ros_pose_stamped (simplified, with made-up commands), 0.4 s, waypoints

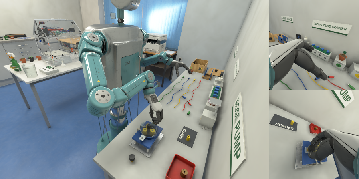R 394 -162 108, 0 0 -100, 83 -56 0, 28, tips 12 25 124, 24 68 125, 7 68 125. L 396 343 202, 66 -40 -63, -59 -80 -11, 96, tips 15 12 123, 21 -106 124, 4 -106 125. Base. Camera 572 -658 575, -46 74 -49, 83 55 4
right_pose: {position: {x: 0.3944, y: -0.1622, z: 0.1080}, orientation: {x: 0.883, y: 0.469, z: 0.002, w: 0.001}}
right_gripper: {position: 0.0277}
right_thumb: {thumb_x: 0.0124, thumb_y: 0.0253, thumb_z: 0.1236}
right_index: {index_x: 0.0244, index_y: 0.0680, index_z: 0.1248}
right_middle: {middle_x: 0.0067, middle_y: 0.0681, middle_z: 0.1248}
left_pose: {position: {x: 0.3955, y: 0.3427, z: 0.2023}, orientation: {x: 0.850, y: -0.304, z: 0.422, w: 0.086}}
left_gripper: {position: 0.0960}
left_thumb: {thumb_x: 0.0151, thumb_y: 0.0119, thumb_z: 0.1231}
left_index: {index_x: 0.0212, index_y: -0.1056, index_z: 0.1243}
left_middle: {middle_x: 0.0041, middle_y: -0.1061, middle_z: 0.1253}
base: {forward: 0.0000, left: 0.0000, turn_left: 0.000}

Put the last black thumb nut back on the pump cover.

right_pose: {position: {x: 0.3947, y: -0.1631, z: 0.1289}, orientation: {x: 0.854, y: 0.520, z: 0.002, w: 0.001}}
right_gripper: {position: 0.0364}
right_thumb: {thumb_x: 0.0148, thumb_y: 0.0202, thumb_z: 0.1239}
right_index: {index_x: 0.0237, index_y: 0.0728, index_z: 0.1253}
right_middle: {middle_x: 0.0067, middle_y: 0.0744, middle_z: 0.1248}
left_pose: {position: {x: 0.3956, y: 0.3426, z: 0.2023}, orientation: {x: 0.850, y: -0.305, z: 0.422, w: 0.086}}
base: {forward: 0.0001, left: 0.0001, turn_left: 0.000}
